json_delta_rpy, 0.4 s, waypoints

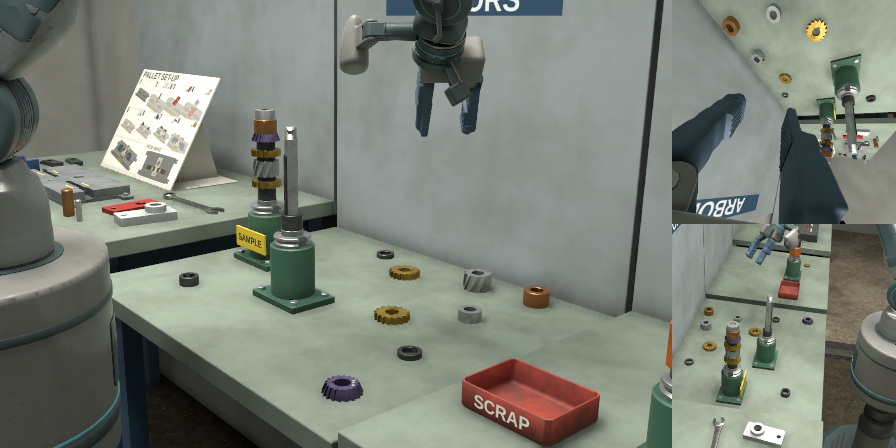R 632 -69 321, 30 57 -77, -89 46 0, 48. Base. Camera -21 -1020 473, 45 85 -26, 88 -47 0

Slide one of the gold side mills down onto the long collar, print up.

{"arm": {"position": {"x": 19.4, "y": 35.3, "z": -27.8}, "rotation": {"roll": 0.0, "pitch": 1.2, "yaw": -3.6}, "grip": 0.79}, "base": {"forward": 0.1, "left": -0.1, "turn_left": 0.0}}
